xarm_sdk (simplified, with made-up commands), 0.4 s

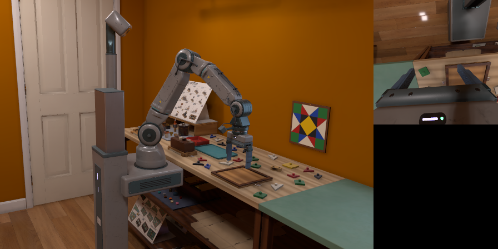R 255 -415 146, 0 0 -100, 0 100 0, 110. Base. Camera -696 -1499 604, 53 82 -21, 85 -53 2
arm.set_servo_cartesian([254.8, -414.9, 146.3, -180.0, 0.0, -180.0])
arm.set_gripper_position(850)
base.move(0.0, 0.0, 0.0)

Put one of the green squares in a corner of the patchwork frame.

arm.set_servo_cartesian([265.7, -421.8, 153.8, -179.8, -1.8, -179.5])
arm.set_gripper_position(504)
base.move(0.2, 0.0, 0.0)
